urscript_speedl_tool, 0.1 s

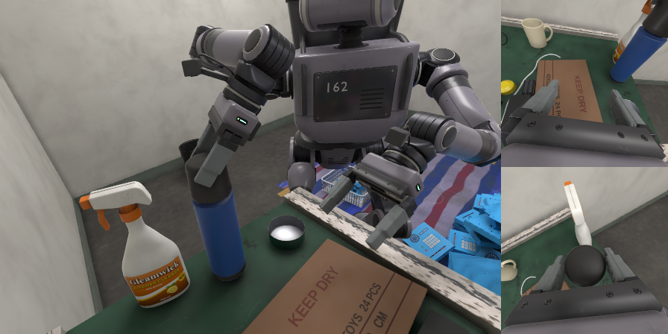R -107 209 387, -62 77 -17, -27 -1 96, 72. L 131 318 337, -74 54 -40, -47 0 88, 94. Camera 477, -6 49 87, 99 12 0

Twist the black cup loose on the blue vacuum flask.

speedl(in_tool([-0.008, 0.007, 0.029, 0.00, 0.00, 0.00]), a=5) # right
rq_move(86) # right
speedl(in_tool([0.053, -0.158, -0.054, 0.04, -0.34, -0.01]), a=5) # left
rq_move(0) # left
